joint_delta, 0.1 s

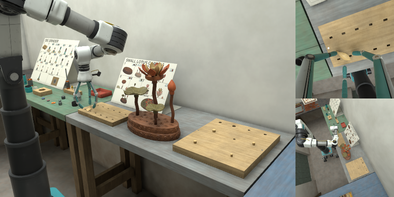R joints 63 14 -96 88 -118 76 31, 401 84 54, 2 3 -100, -68 -73 -3, 60, tips 0 -36 200, 31 18 200, -32 18 200. Torso joints 487. Base. Camera -303 -1208 543, 63 71 -31, 74 -68 -4

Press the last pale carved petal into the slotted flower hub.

R491498496492487490509501t500500500i499500500m500500500 B500500500
